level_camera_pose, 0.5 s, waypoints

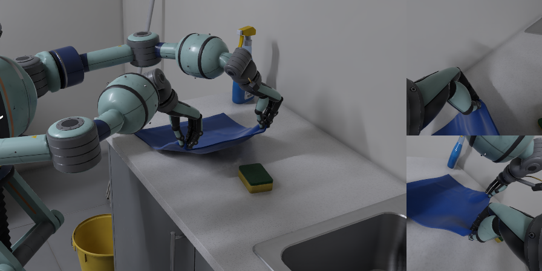R -28 712 1327, 3 100 -3, 84 -1 55, 0, tips 15 41 125, 20 57 125, 5 54 127, -13 48 121. L 205 710 1446, -1 100 1, -88 0 -48, 0, tips 15 -31 124, 17 -47 124, 5 -46 125, -13 -47 122. Camera 807, 1 46 89, 100 -3 0
R493678582503600497584499555000t500500500i500500500m500500500r500500500 L551678611499600501412500452000t500500500i500500500m500500500r500500500

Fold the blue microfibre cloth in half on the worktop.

R501667565508599494583496555000t506544473i500476488m500482490 L560667596506599489412500452000t502480494i502512495m500505497
